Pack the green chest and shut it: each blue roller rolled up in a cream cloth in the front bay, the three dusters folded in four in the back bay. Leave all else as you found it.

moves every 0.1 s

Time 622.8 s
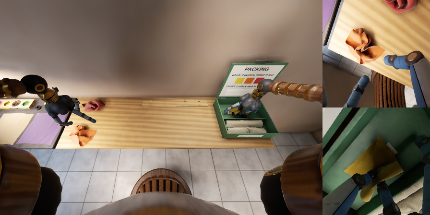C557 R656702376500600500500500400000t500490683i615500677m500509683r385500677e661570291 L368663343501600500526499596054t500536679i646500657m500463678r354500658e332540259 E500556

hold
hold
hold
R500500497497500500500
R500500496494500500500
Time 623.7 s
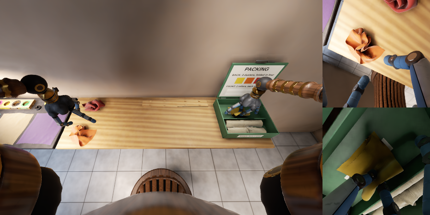C557 R656703372500599487500487401000t500490683i615500677m500509683r385500677e658571296 L368663343501600500526499596054t500536679i646500657m500463678r354500658e332540259 E500556

R499500494493500500500
R500500495493500500500
hold
hold
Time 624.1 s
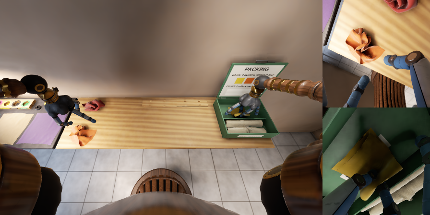C557 R656703371500598479500479402000t500490683i615500677m500509683r385500677e656573300 L368663343501600500526499596054t500536679i646500657m500463678r354500658e332540259 E500556

hold
hold
hold
R500500501t500521487i503500499m500471483r496500498
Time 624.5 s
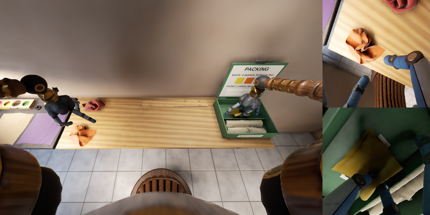C557 R656703371500598479500479402000t500490683i615500677m500509683r385500677e656572300 L368663343501600501526499596054t500536679i646500657m500463678r354500658e332540259 E500556

R500500502t500515491i513500493m500481489r485500493
R500500502t500501496i525500485m500498495r479500488
R500500502t500504496r474500483
R499500502t500498496i515500490m500504495r482500486
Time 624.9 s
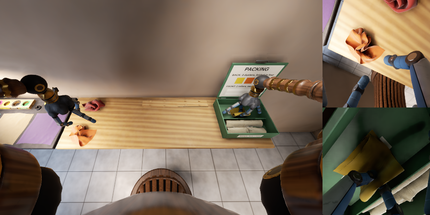C557 R656703372500598479500479402001t500491680i638500664m500511681r360500663e655573301 L368663343501600500526499596054t500536679i646500657m500463678r354500658e332540259 E500556

R499500503t500501498i509500493m500499496
Rt500494498i506500495m500504496r497500497
R500500502r497500497
Rt500489499i502500498m500510498r497500497
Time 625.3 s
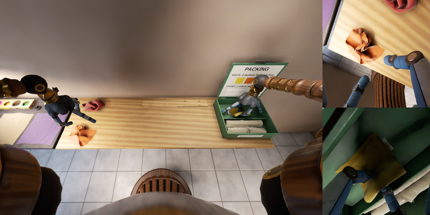C557 R656704374500598479500479402009t500485677i645500658m500514676r359500662e654574302 L368663343501600500526499596054t500536679i646500657m500463678r354500658e332540259 E500556

R500499500t500491501m500509502r497500497
Rt500494502r497500497
Rt500497502m500504503r497500497
R500498499r494500494
